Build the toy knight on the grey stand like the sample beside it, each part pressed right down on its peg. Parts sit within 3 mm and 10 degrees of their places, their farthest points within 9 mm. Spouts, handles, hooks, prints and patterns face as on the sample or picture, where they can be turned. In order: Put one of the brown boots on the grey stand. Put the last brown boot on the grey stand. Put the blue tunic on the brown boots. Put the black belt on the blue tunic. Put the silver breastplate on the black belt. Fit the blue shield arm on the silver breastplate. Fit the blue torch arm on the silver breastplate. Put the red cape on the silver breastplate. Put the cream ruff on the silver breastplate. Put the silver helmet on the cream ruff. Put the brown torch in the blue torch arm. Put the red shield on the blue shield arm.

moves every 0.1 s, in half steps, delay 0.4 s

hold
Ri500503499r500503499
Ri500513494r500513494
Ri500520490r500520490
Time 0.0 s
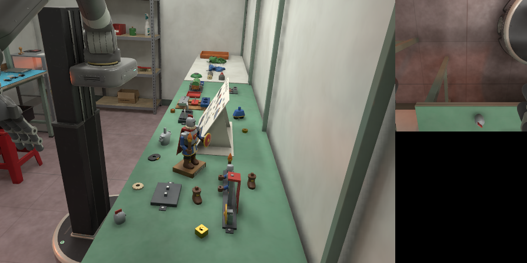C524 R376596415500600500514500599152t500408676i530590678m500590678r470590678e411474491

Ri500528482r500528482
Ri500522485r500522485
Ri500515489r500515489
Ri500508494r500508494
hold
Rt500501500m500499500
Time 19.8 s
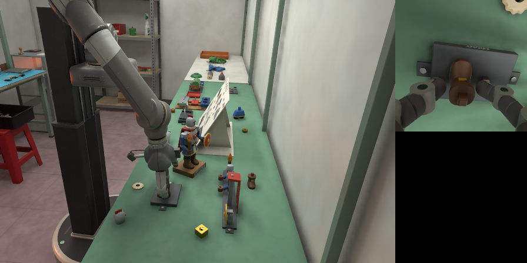C524 R476641454510599509498491600037t500469676i530623658m500529678r470623658e408500475

R515396497i500501499r500501499e483444528
R534398494501500502500e498456526
R554410490e522472519
R580438486499500503500e550494509
R599466486499500506500e574520498
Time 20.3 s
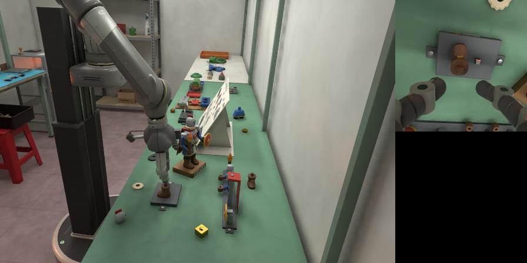C524 R478620454511599509498491600037t500469676i530624657m500529678r470624657e404487481

R611492489
R618508495499500503500
R617516508498500504500
R614520522496500505500
R609522535
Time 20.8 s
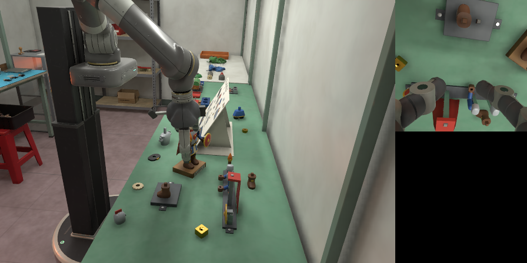C524 R500605450507599509499491600037t500469676i530625657m500529678r470625657e419487483

R605524547497500502500
R595528558497502502500
R589536567497500502500
R581544569497500502500
R569552566e563552532
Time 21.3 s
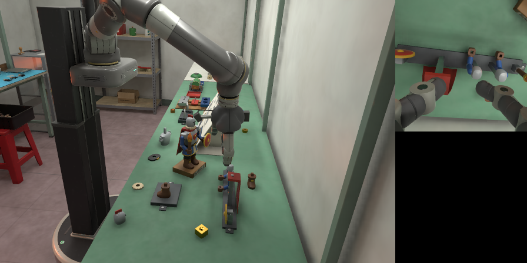C524 R534611459503600508499492600037t500469676i530625657m500529678r470625657e446501488

R555554557498500501500e550554527
R541550542
R524540525
R511530512
R504514502500500500500
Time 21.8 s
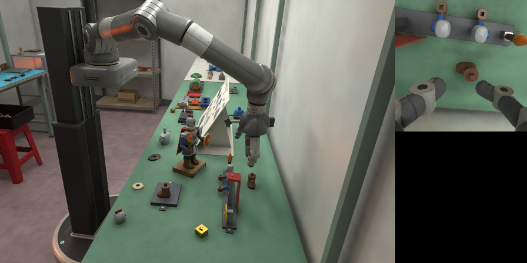C524 R553625477500600506500494600037t500469676i530625657m500529678r470625657e465515498

R500504500
hold
hold
hold
hold
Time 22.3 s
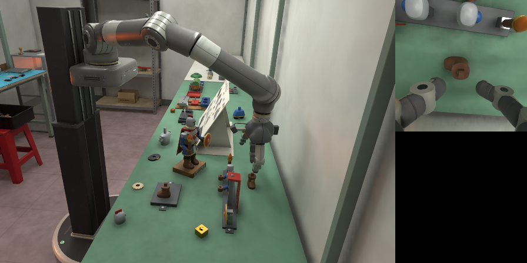C524 R555630479500600506500494600037t500469676i530625657m500529678r470625657e469521500

R499516503t500494500m500506500
R498534504500498500500
R498554504t500495500m500505500
R500562500
R500552500499500498500
R500534500
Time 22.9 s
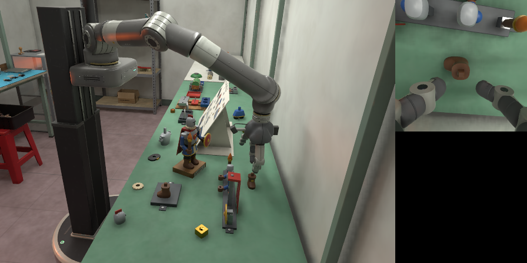C524 R555634479500600506499494600044t500465676i530625657m500533678r470625657e469523500

R500516500
hold
hold
hold
Rt500504500m500495500
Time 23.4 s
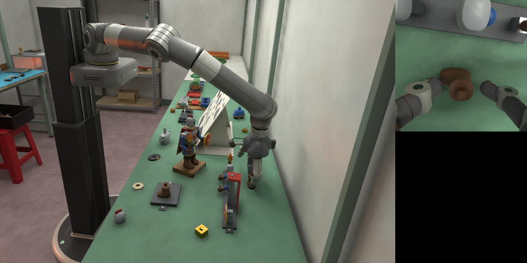C524 R555646479500600506499494600048t500463676i530625657m500535678r470625657e471531501

hold
Rt500505500m500495500
Rt500504500m500495500
Rt500504500m500495500
Rt500504500m500495500
Rt500504500m500495500
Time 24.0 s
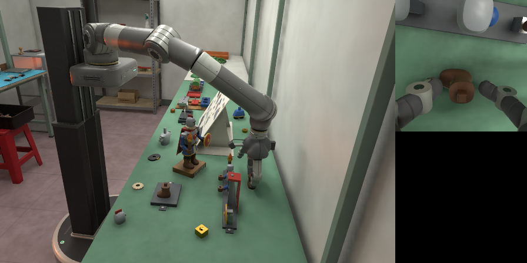C524 R555646480500600506499494600041t500466676i530625657m500531678r470625657e471531501

Rt500504500m500495500
Rt500504500m500495500
Rt500504501m500495500
Rt500504501m500494500
Rt500506498i500499501m500489496r500499501
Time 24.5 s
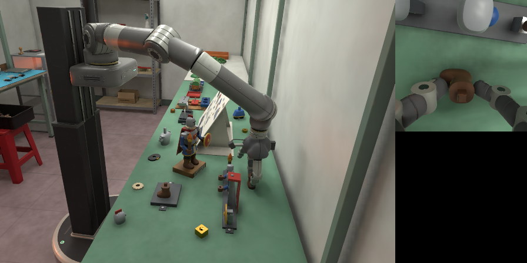C524 R555646480500600506499494600028t500472675i530625657m500523678r470625657e471531501

Rt500520491i500495505m500468484r500495505
Rt500532483i500493506m500452469r500493506
Rt500535481i500493506m500449465r500493506
Rt500535482i500492506m500448466r500492506
Ri500492506r500492506
Ri500492506r500492506
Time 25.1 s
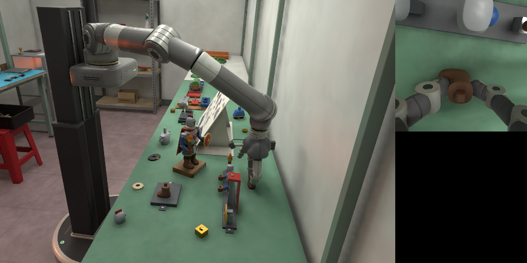C524 R555646480500600506499494600019t500476675i530623659m500519678r470623659e471531501

Ri500492505r500492505
R500498500i500492505r500492505
R498486501i500493504r500493504
R498470501i500492504r500492504
R496450498500502500500
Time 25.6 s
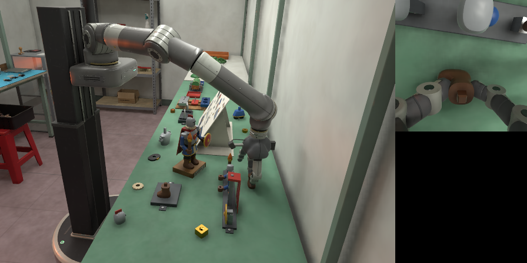C524 R555646480500600506499494600018t500477674i530611668m500519677r470611668e471531501

R489432498501506502500i500494503r500494503
R474416494501516502500i500494503r500494503
R458412492500526500500e450414473
R439426488502536499500e438414470
R424450484503546501500e435420476
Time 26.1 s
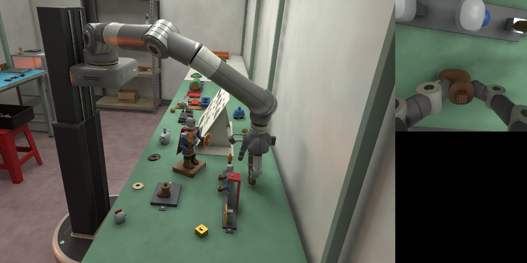C524 R554637479500600506500494600018t500477674i530600674m500519677r470600674e469522500

R417472481503550501500e437434478
R416486483503552501500e439444481
R414496484503552501500e442450486
R414502484501552502500e446456491
R416504483501552502500e448460494
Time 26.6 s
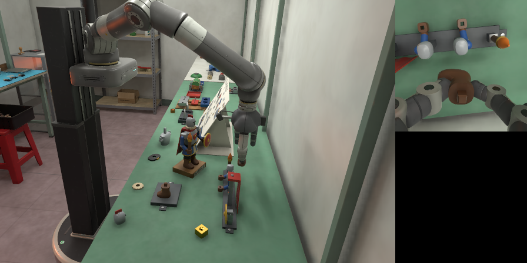C524 R537618476503600506537493593018t500477674i530595676m500519677r470595676e452499493

R414504484503552501500e451460499
R414506484503552501500e455462502
R414508484501552502500e458466502
R416508483500550500500e460468505
R416510483502550499500
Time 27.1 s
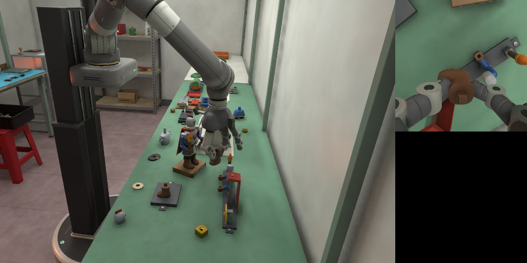C524 R513618471506600505578492562018t500477674i530595676m500519677r470595676e437486491

R416512483503552501500
R419516485501550502500
R432526486500540500500
R450538491500530500500
R469552494500518500500
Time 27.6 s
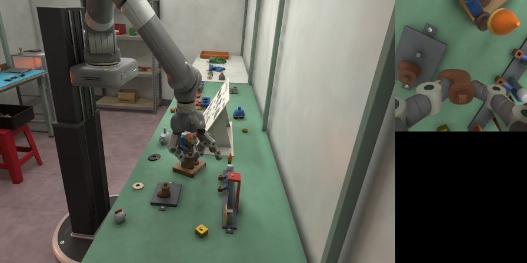C524 R491621467508600502597491522018t500477674i530595676m500519677r470595676e425477493

R489558498498506501500
R500548500
R501532502500500500500
R500516500
hold
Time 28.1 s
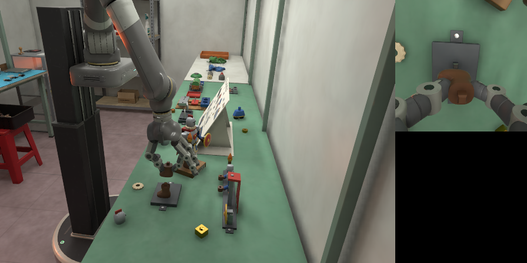C524 R477633464509600500599491492018t500477674i530595676m500519677r470595676e426480490

hold
hold
hold
R498502501
R501506502498500501500
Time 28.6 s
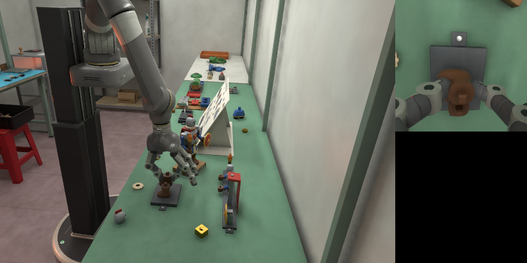C524 R477637464509600500599491491018t500477674i530595676m500519677r470595676e428483489

R501508502
R500508500
R499508498
R500510500
R501510502
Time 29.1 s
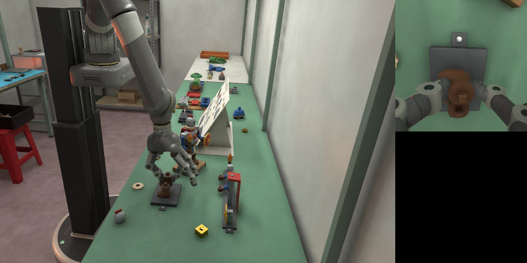C524 R477639464508600499599492492018t500477674i530595676m500519677r470595676e429484489

R499510503
R498508501
R500508500
hold
R500502500
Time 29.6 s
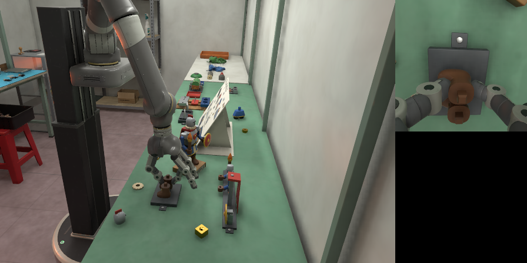C524 R477641464508600499599492492018t500477674i530595676m500519677r470595676e430486488

hold
hold
R500506500
R500510500
R500516500
R500520500
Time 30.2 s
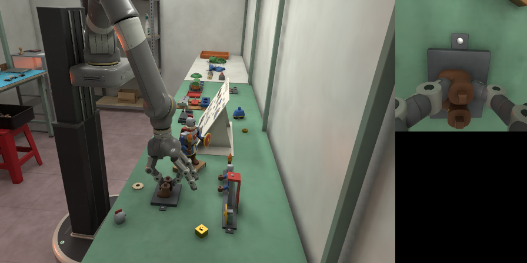C524 R477642464508600499599492492018t500477674i530595676m500519677r470595676e431486488

R502524499
R503528501
R503528501
hold
R503522501
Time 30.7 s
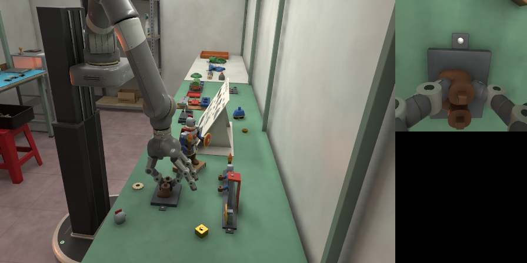C524 R477643464508600499599492491018t500478674i530595676m500519677r470595676e431487488

R500514500
R500508500
R500504500
R500502500
hold
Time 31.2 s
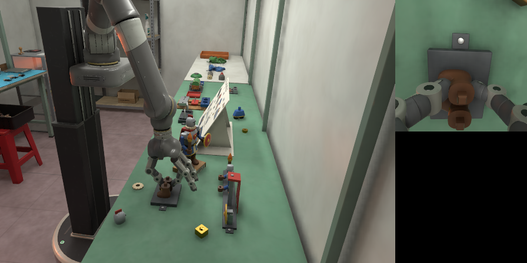C524 R477643464508600499599492492018t500478674i530595676m500519677r470595676e431487488

hold
R500500500t500518493m500471487
Rt500501500m500499500
Rt500499500m500501500
R500500500t500498500m500502500
Rt500497500m500502500
Rt500493500i500509496m500508500r500509496
Rt500491501i500517491m500509500r500517491
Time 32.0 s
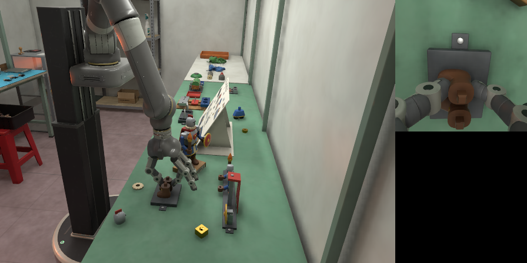C524 R477643464509600499599491492022t500476675i530595676m500521678r470595676e431487488

Rt500494501i500518489m500506500r500522486
Rt500499501i500514490r500518487
Ri500512491r500512491
R500498500t500496500i500512491m500505500r500509493
R500486500t500488500m500512500
R501468502i500505496r500503497
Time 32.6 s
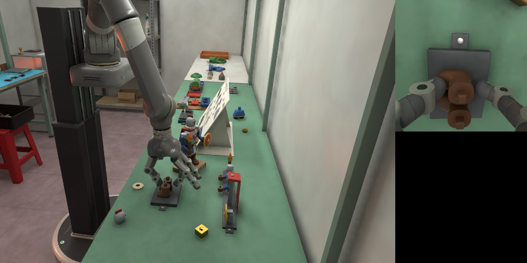C524 R477643464508600499599492492039t500467676i530612667m500529678r470615665e431487488

R501446502
R501424504
R505404511
R511392524500504500500e461432546
R518390536503506501500e467430554
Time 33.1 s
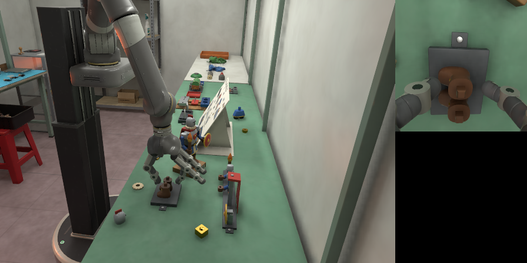C524 R477638464508600499599492491057t500459676i530624657m500540678r470624658e428482490

R522394546503508501500e479434565
R528400559501510502500e488438571
R533408570501510502500
R538416578503512501500
R541426586503514501500
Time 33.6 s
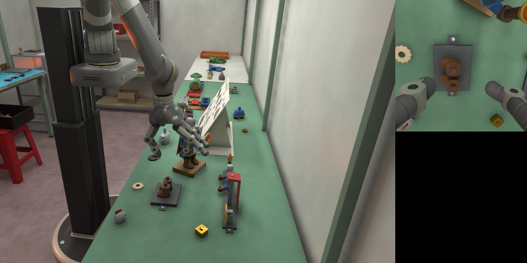C524 R481607471509600499599491487061t500456676i530625657m500541678r470624657e420462505

R542434590503516501500
R545440595503516501500
R548450598503516501500
R548458603503516501500
R548464603503516501500
